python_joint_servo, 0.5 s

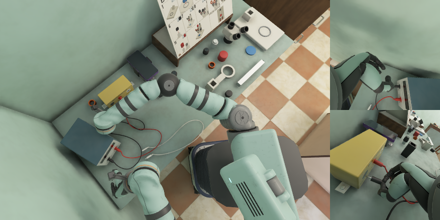R joints 117 59 -103 67 -132 131 -42, 642 -358 35, 31 -19 -93, -85 -50 -18, 0, tips 15 30 90, 17 43 92, 6 37 56. L joints 140 33 -84 76 -130 110 -46, 636 -57 239, 55 -50 -67, -23 -86 45, 12, tips 14 -22 90, 14 -57 91, 5 -37 62. Torso joints 91. Base. Camera 457 -93 940, -4 -26 -96, -99 11 1
right.servo_j([2.047, 1.033, -1.794, 1.176, -2.306, 2.291, -0.741])
right.gripper.move(0.000)
right.move_thumb(0.015, 0.030, 0.090)
right.move_index(0.017, 0.043, 0.092)
right.move_middle(0.006, 0.037, 0.056)
left.servo_j([2.444, 0.570, -1.471, 1.322, -2.277, 1.920, -0.800])
left.gripper.move(0.012)
left.move_thumb(0.014, -0.022, 0.090)
left.move_index(0.014, -0.057, 0.091)
left.move_middle(0.005, -0.037, 0.062)
torso.move(0.091)
base.move(0.000, 0.000, 0.000)

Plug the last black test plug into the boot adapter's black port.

right.servo_j([2.047, 1.026, -1.801, 1.144, -2.303, 2.291, -0.759])
right.move_thumb(0.015, 0.033, 0.089)
right.move_index(0.017, 0.040, 0.090)
right.move_middle(0.006, 0.037, 0.055)
left.move_index(0.014, -0.056, 0.091)
base.move(0.000, 0.000, -0.001)
